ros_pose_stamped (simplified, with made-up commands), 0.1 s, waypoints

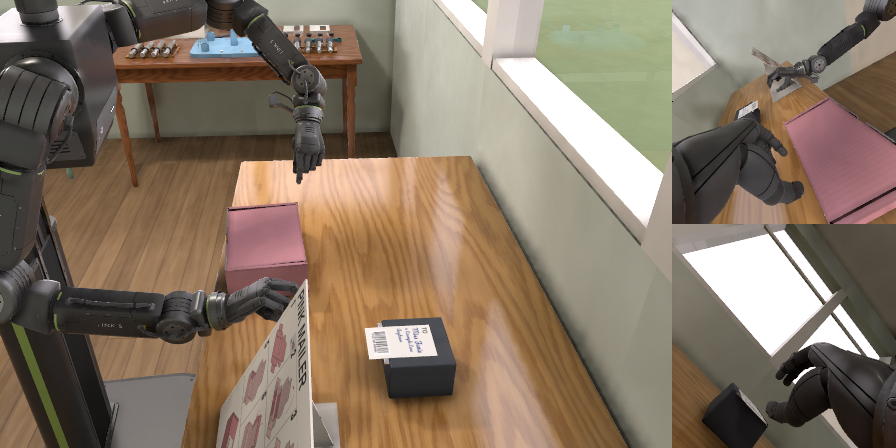R 447 -320 901, 87 -17 -46, 47 4 88, 28, tips 13 19 104, 20 59 105, 5 60 105, -8 34 55, -17 33 50. L 483 66 963, -20 -2 -98, -6 100 -1, 23, tips 13 -14 104, 13 -64 105, 5 -37 62, -8 -33 56, -18 -33 50. Base. Camera 410 -1111 1567, 11 84 -53, 99 -14 -1
right_pose: {position: {x: 0.4472, y: -0.3197, z: 0.9012}, orientation: {x: 0.623, y: 0.583, z: 0.304, w: 0.424}}
right_gripper: {position: 0.0278}
right_thumb: {thumb_x: 0.0129, thumb_y: 0.0193, thumb_z: 0.1040}
right_index: {index_x: 0.0200, index_y: 0.0595, index_z: 0.1053}
right_middle: {middle_x: 0.0053, middle_y: 0.0600, middle_z: 0.1049}
right_ring: {ring_x: -0.0080, ring_y: 0.0342, ring_z: 0.0553}
right_little: {little_x: -0.0175, little_y: 0.0325, little_z: 0.0500}
left_pose: {position: {x: 0.4835, y: 0.0662, z: 0.9630}, orientation: {x: 0.028, y: -0.994, z: 0.007, w: 0.103}}
left_gripper: {position: 0.0233}
left_thumb: {thumb_x: 0.0126, thumb_y: -0.0145, thumb_z: 0.1043}
left_index: {index_x: 0.0127, index_y: -0.0641, index_z: 0.1053}
left_middle: {middle_x: 0.0051, middle_y: -0.0367, middle_z: 0.0621}
left_ring: {ring_x: -0.0082, ring_y: -0.0332, ring_z: 0.0557}
left_little: {little_x: -0.0182, little_y: -0.0330, little_z: 0.0497}
base: {forward: 0.0000, left: 0.0000, turn_left: 0.000}

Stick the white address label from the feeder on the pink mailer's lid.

right_pose: {position: {x: 0.4905, y: -0.3585, z: 0.8879}, orientation: {x: 0.644, y: 0.547, z: 0.288, w: 0.451}}
right_gripper: {position: 0.0307}
right_thumb: {thumb_x: 0.0129, thumb_y: 0.0179, thumb_z: 0.1043}
right_index: {index_x: 0.0202, index_y: 0.0602, index_z: 0.1054}
right_middle: {middle_x: 0.0053, middle_y: 0.0608, middle_z: 0.1051}
right_ring: {ring_x: -0.0081, ring_y: 0.0344, ring_z: 0.0555}
right_little: {little_x: -0.0181, little_y: 0.0329, little_z: 0.0493}
left_pose: {position: {x: 0.4840, y: 0.0653, z: 0.9629}, orientation: {x: 0.026, y: -0.995, z: 0.006, w: 0.099}}
left_gripper: {position: 0.0236}
left_thumb: {thumb_x: 0.0127, thumb_y: -0.0146, thumb_z: 0.1043}
left_index: {index_x: 0.0125, index_y: -0.0641, index_z: 0.1044}
left_middle: {middle_x: 0.0051, middle_y: -0.0367, middle_z: 0.0622}
left_ring: {ring_x: -0.0082, ring_y: -0.0342, ring_z: 0.0547}
left_little: {little_x: -0.0178, little_y: -0.0330, little_z: 0.0486}
base: {forward: 0.0000, left: 0.0006, turn_left: 0.000}
